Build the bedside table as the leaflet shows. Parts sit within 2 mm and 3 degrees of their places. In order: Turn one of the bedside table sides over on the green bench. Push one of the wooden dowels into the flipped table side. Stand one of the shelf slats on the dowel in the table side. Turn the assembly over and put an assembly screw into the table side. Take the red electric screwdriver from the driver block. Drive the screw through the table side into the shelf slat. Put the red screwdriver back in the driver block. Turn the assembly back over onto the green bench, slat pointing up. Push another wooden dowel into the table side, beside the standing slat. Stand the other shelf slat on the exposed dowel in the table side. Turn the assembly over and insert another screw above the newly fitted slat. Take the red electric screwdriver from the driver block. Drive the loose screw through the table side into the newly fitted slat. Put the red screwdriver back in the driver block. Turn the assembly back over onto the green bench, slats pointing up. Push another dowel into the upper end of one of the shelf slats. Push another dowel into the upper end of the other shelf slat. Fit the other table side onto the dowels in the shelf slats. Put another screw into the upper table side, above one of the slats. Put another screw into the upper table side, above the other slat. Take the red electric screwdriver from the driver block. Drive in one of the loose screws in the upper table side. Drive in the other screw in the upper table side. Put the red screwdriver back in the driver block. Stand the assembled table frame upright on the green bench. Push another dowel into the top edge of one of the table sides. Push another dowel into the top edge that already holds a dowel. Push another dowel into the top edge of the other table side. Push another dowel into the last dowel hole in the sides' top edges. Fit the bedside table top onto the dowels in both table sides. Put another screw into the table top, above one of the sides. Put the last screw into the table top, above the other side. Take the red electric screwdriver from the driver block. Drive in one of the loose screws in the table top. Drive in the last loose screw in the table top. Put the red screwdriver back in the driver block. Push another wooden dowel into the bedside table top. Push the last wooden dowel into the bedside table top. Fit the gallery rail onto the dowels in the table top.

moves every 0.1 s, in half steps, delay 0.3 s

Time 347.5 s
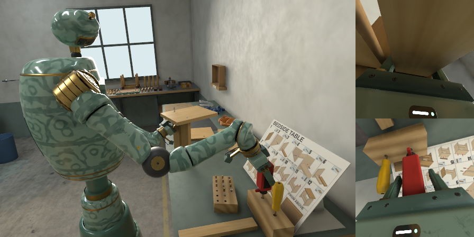C519 R576617404550587505491499600070e479580382 L500593530577452542451499587076e399596541

R498498499500500500460
R500500500500500500460
R500500500500500500490
R500500500500500500490
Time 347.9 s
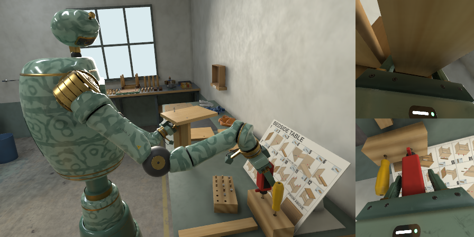C519 R576617404550586505491499600041e479580382 L500593530577452542451499587076e399596541

R498500499500500500490
hold
hold
R500500500500500500500
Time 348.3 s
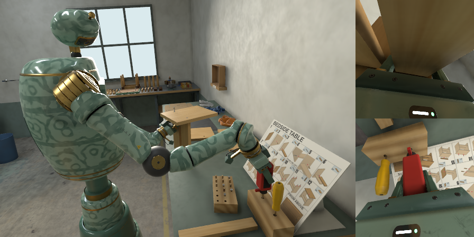C519 R576617404550587505491500600042e479580383 L500593530577452542451499587076e399596541

hold
hold
hold
hold
hold
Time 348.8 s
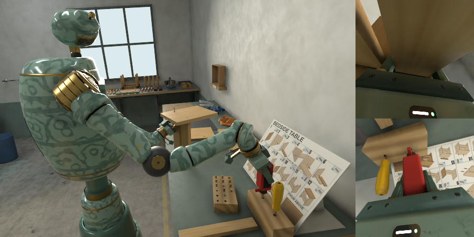C519 R576617404550586505491500600042e479580383 L500593530577452542451499587076e399596541

R501500498
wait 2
R500500500
R500498500
R500484500
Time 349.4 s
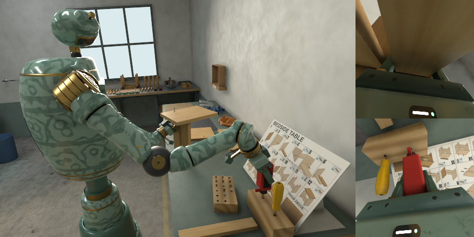C519 R576617404550587505491499600042e479580383 L500593530577452542451499587076e399596541

R500462500
R500440500
R500424500
R499414502501500498500
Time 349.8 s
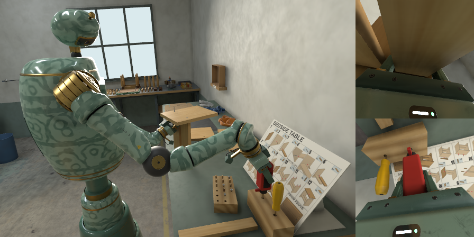C519 R576616404550587505491500600042e479580383 L500593530577452542451499587076e399596542

R500410508499496496500
R493418544498484480500
R484432583497472461500
R473440605500462454500
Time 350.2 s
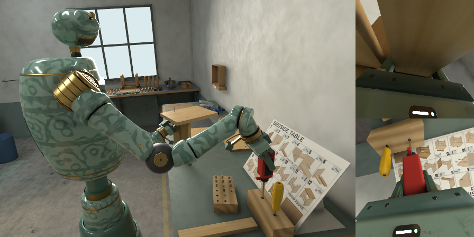C519 R576600405551586505491500600042e483577383 L500593530577452542451499587076e399596541

R468440609504456455500
R460438609508452461500
R454438607509450465500
R449438603511448472500
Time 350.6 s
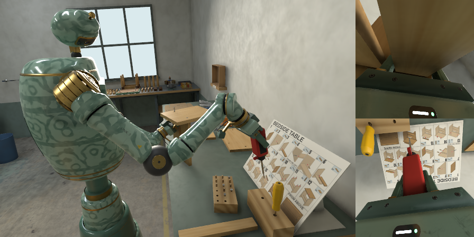C519 R572585423570570517470507595042e477582382 L500593530577451542451499587076e399596541

R443438602511446478500
R436436597509446484500
R433436594508448488500
R432438592504448493500
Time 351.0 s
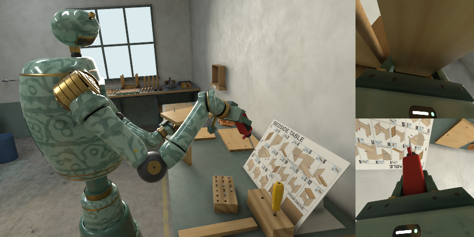C519 R562572446572550549439512578042e475584381 L500593530577451542451499587076e399596541

R428438591503448497500
R426440588499450502500e541462536
R425442586497452503500
R423442585492456506500
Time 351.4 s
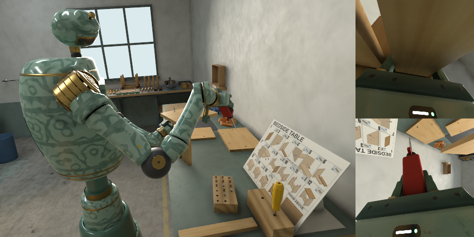C519 R547559467551543575415515550042e481578383 L500593530577451542451499587076e399596541

R421446584489458507500
R422452582484462510500
R422458582477466512500e534426578
R422464582474472511500
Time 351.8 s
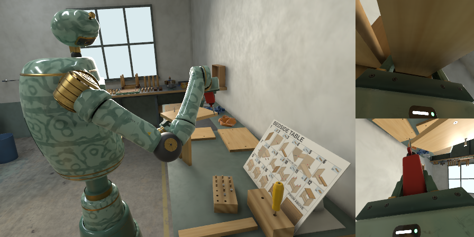C519 R531548486522548585402513518042e491567394 L500593530577451542451499587076e399596541

R420470582470478509500
R422476581467486506500
R424478581467492504500
R426482582468498501500
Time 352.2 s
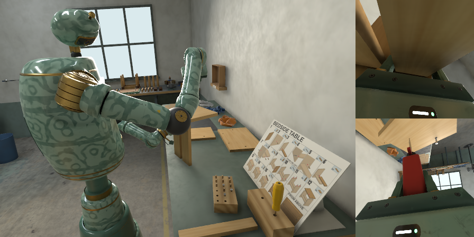C519 R514540504497563578400505492042e497550412 L500593530577451542451499587076e399596541

R429484580470504497500
R439490569476506497500e457436589
R452494554482506497500e457458570
R474496530490506497500
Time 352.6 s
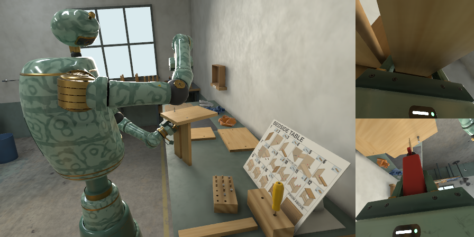C519 R497537523492580559401499487042e493530433 L500593530576451542451499587076e399596541

R491496508
R499496497502500501500
hold
hold
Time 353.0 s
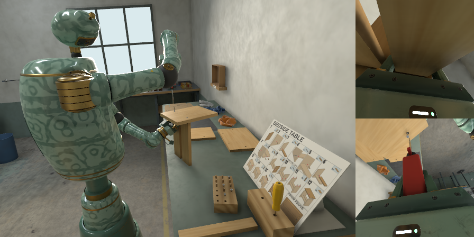C519 R489536533496587549400500491042e487524443 L500593530576451542451499587076e399597541

hold
hold
hold
hold
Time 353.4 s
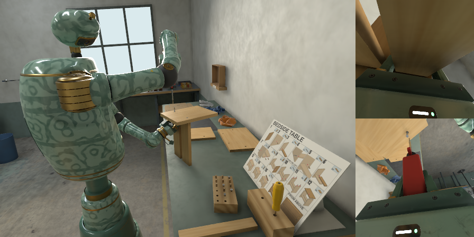C519 R489536533495587550400500491042e487524443 L500593530576451542451499587076e399597541

R506508495
R511516493
R510516495
R502510501
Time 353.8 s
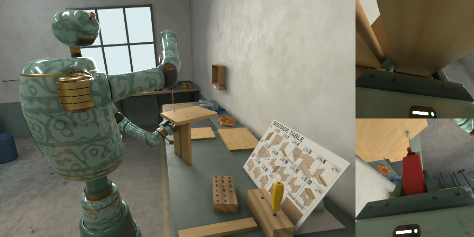C519 R489536533495587550400500490042e487525442 L500593530576451542451499587076e399597541

R497506503
R497506503
R499510502
R498510499
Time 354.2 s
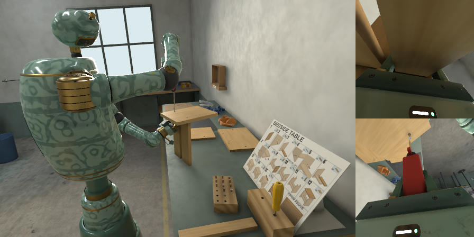C519 R491540533495587550400500491042e487527442 L500593530576451542451499587076e399597541

R499510497
hold
R500512500
hold
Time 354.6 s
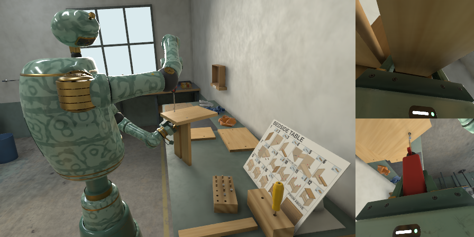C519 R490541533496586550400501490042e488528442 L500593530576451542451499587076e399597541

R499514502
hold
R499516502
hold
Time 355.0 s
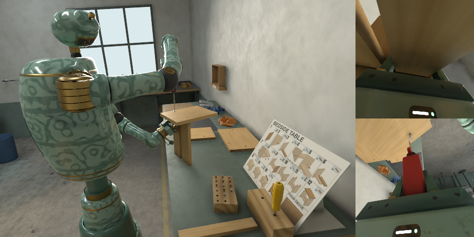C519 R490541533496587550400501491042e487528442 L500593530576451542451499587076e399597541

R499516504
hold
hold
hold
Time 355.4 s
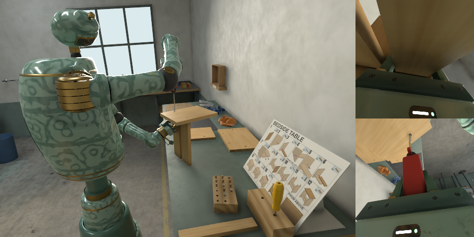C519 R491542532496587549400501491042e487529442 L500593530576451542451499587076e399597541

hold
R499482497
R499468497
R497462497
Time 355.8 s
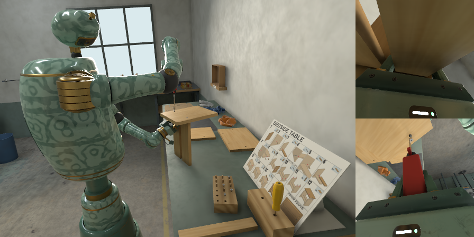C519 R491544533496587549400501491042e487529442 L500593530576451542451499587076e399597541

R497466497
R501478498
hold
hold
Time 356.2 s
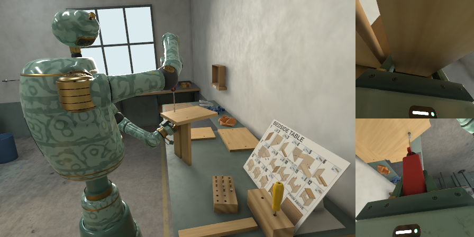C519 R490538533495587550400500491042e487524443 L500593530576451542451499587076e399597541

R499498497
hold
hold
R499498497
hold
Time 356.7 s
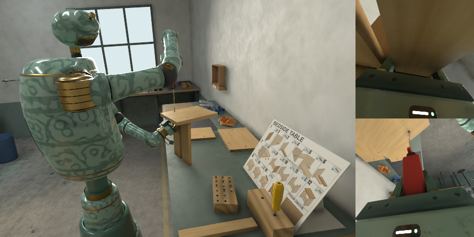C519 R490536533495587550400500491042e487524443 L500593530577451542451499587076e399597541

hold
R499496497
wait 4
R497508495
R496518492
R497518495
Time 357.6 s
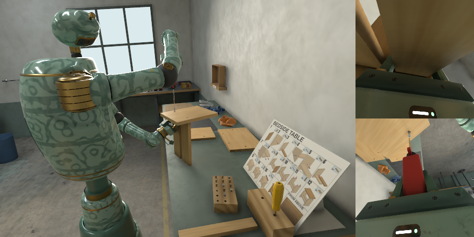C519 R490536533495587550400500491042e487524442 L500593530576451542451499587076e399597541

R498510499
R497506503
R497506503
R497510501
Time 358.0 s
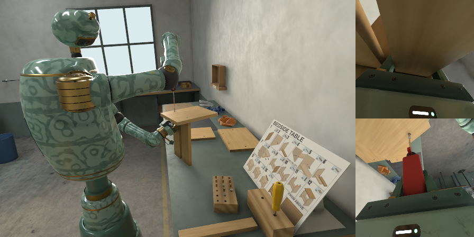C519 R490540532495587550400500491042e488527441 L500593530577451542451499587076e399597542

R498510499
R500510500
hold
R500510500
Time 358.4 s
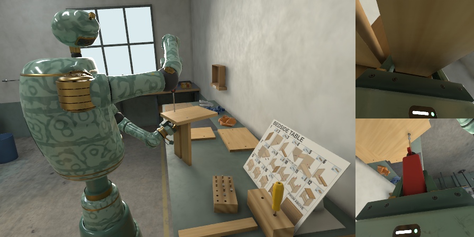C519 R490541533495586550400500491042e488528442 L500593530576451542451499587076e399596541

hold
R501508498
R502510501
hold
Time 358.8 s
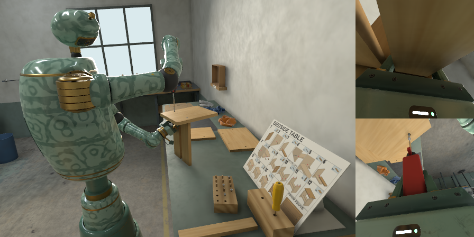C519 R490542533495586550401500490042e488528442 L500593530576451542451499587076e399596541

hold
hold
hold
hold
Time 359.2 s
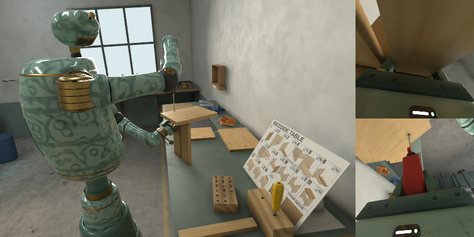C519 R490542533495586550401500490042e488529442 L500593530577451542452499587076e399596542

hold
hold
hold
R501506498
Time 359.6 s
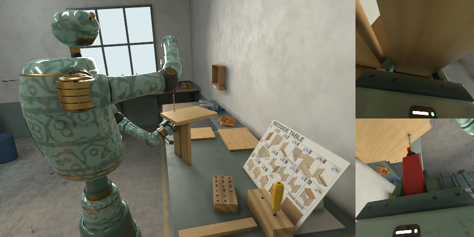C519 R490543533495587550401500490042e488529442 L500593530577451542452499588076e399596542

hold
R500506500
R500508500
hold
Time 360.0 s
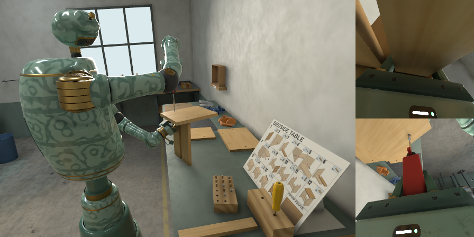C519 R490543533495586550401500489042e488529441 L500593530577451541452499588076e399596542

R502508501
R502510501
hold
R502512501
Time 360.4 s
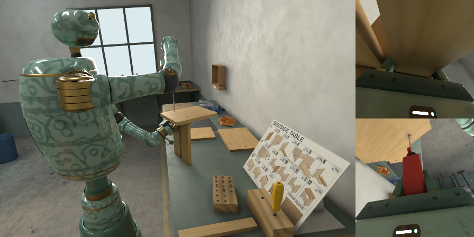C519 R490543533495587550401500489042e488529442 L500593530577451541452499588076e399596542

R502512501
R502512501
R502514501
R502514501
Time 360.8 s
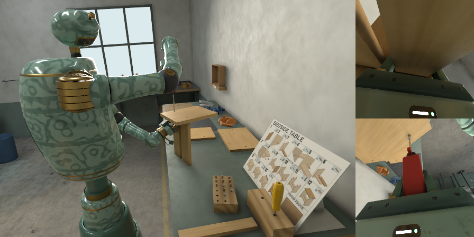C519 R490543533495587550401500489042e488529442 L500593530577451541452499588076e399596542

R502516501
hold
R503516503
R503516503
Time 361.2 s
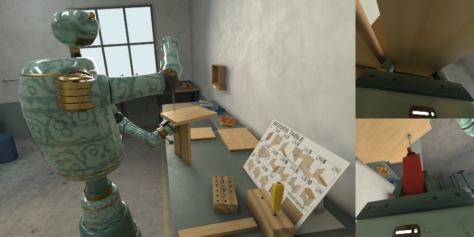C519 R490544533495586550401500489042e488530441 L500593530577451541452499588076e399596542

R504518501
hold
R504518501
hold
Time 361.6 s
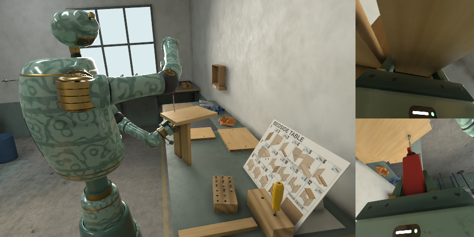C519 R490544533495587550401500489042e488530441 L500593530577451541452499588076e399596542

hold
hold
hold
hold
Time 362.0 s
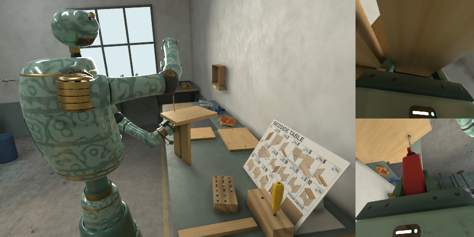C519 R490545533495586550401500488042e488530441 L500593530577451541452499588076e399596542

hold
R502512501
R502512501
R502512501
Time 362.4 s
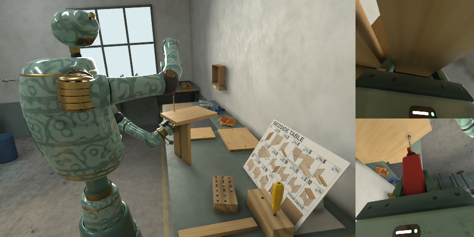C519 R490545533494586550401500488042e488531441 L500593530577451541452499588076e399596542

R504512501
R504514501
hold
R502514501
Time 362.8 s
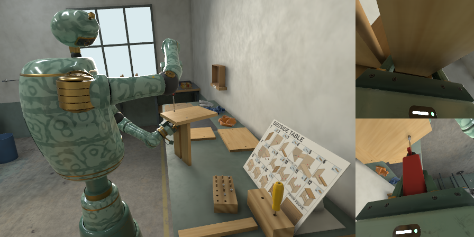C519 R490546533494587550401501488042e488531441 L500593530577451541453499588076e399596542

hold
R504514501
R504514501
R502516501
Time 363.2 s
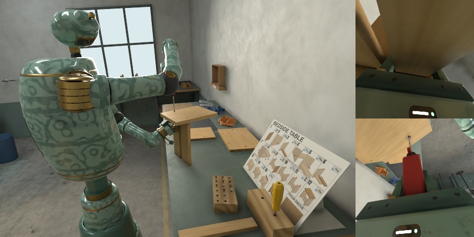C519 R490546533494587550401501488042e488531441 L500593530577451541453499588076e399596542

hold
R504516501
hold
R504516501
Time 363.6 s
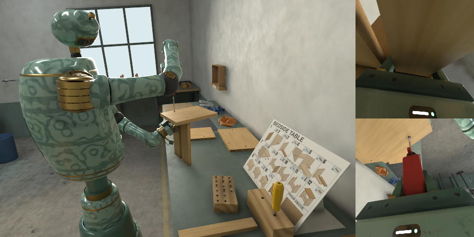C519 R489547533494586550401501488042e488532441 L500593530577451541453499588076e399596542

hold
hold
hold
hold
